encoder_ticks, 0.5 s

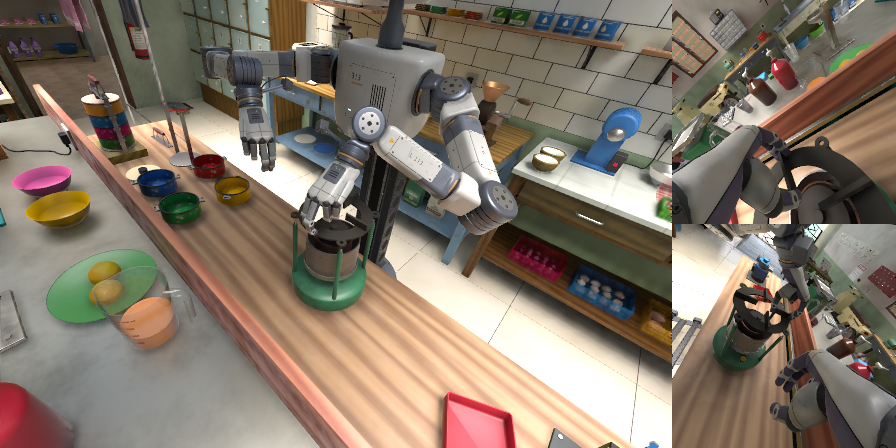R joints 86 48 -79 118 85 -62 12, 477 -78 292, 0 0 -100, 50 86 0, 22, tips 15 28 125, 24 66 126, 6 65 126, -10 40 66, -21 39 59. L joints 58 42 -50 122 42 -98 57, 533 162 264, 2 0 -100, -100 1 -2, 49, tips 15 -14 124, 24 -76 126, 6 -80 126, -10 -42 56, -22 -42 51. Torso joints 711. Base. Camera 948 474 688, -65 -42 -64, -60 79 9
3027,2598,1154,3396,3015,1337,2179,22,15,28,125,24,66,126,6,65,126,-10,40,66,-21,39,59,2703,2521,1481,3431,2525,933,2695,49,15,-14,124,24,-76,126,6,-80,126,-10,-42,56,-22,-42,51,711,0,0,2048

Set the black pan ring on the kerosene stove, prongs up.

3028,2598,1155,3396,3015,1337,2179,23,16,28,125,24,66,126,7,65,126,-10,40,66,-21,39,59,2692,2526,1452,3430,2501,952,2707,34,17,-47,116,21,-59,122,6,-58,118,-11,-43,55,-21,-42,51,710,0,0,2048
